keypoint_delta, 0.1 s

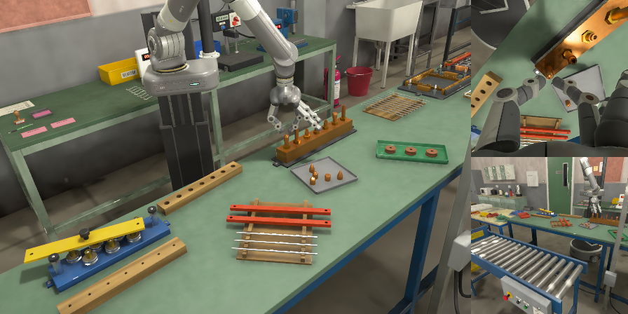R 138 655 1332, 0 100 0, 100 0 -10, 11, tips 0 -19 176, 30 125 157, 0 16 178, -30 121 160. Base. Camera 801, -4 50 87, 100 9 0

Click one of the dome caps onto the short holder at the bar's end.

R500502500508500499493500501t500504500i500500500m500495500r500503497 B500500500
